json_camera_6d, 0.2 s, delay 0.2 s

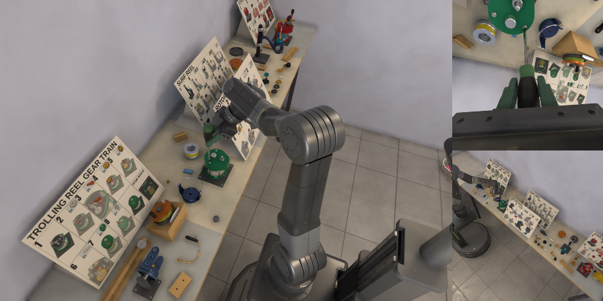R -61 -42 1041, -63 56 54, 15 77 -62, 32. Base. Camera 1822, 0 -64 -77
{"arm": {"position": [-0.061, -0.042, 1.041], "rotation": [0.763, 0.313, 0.566, 0.147, 0.768, -0.623], "gripper": 0.032}, "base": [0.000, 0.000, 0.000]}

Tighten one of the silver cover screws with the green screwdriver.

{"arm": {"position": [-0.061, -0.041, 1.043], "rotation": [0.766, 0.329, 0.552, 0.121, 0.770, -0.626], "gripper": 0.022}, "base": [0.000, 0.000, 0.000]}
